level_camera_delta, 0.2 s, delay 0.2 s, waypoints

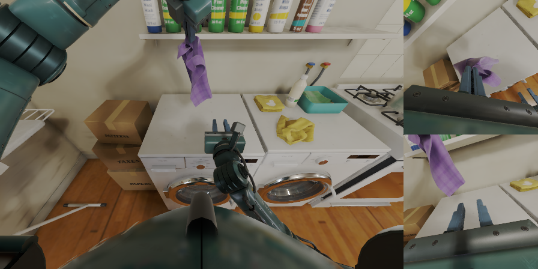R 63 301 356, -1 8 100, 100 1 1, 26. L -34 73 482, -2 76 64, 68 48 -55, 3. Base. Head 0 45. Camera 1358, 0 71 71, 100 0 0

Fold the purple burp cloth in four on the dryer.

R499500500 L518498502499473478497 B500500500 E503500
